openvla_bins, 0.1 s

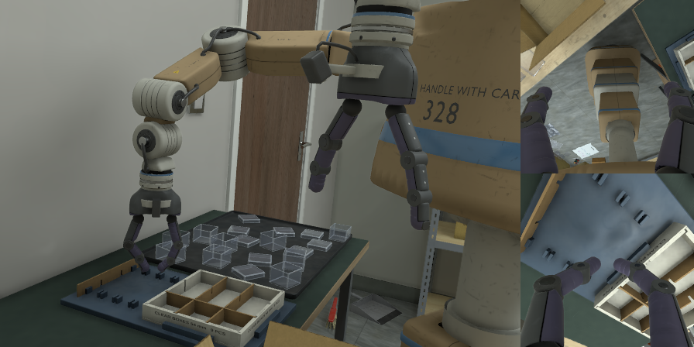R -199 170 917, -7 98 18, 97 3 24, 14, tips 0 -16 146, 0 15 146. L 105 22 504, -7 98 19, -53 -20 82, 126, tips 0 75 146, 0 -74 147. Base. Camera 422, 8 -98 -19

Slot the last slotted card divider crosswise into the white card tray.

117 126 136 127 148 132 29 128 128 128 128 128 128 128 128 128 128 128 128 255 128 128 128 128 128 128 128 128 128
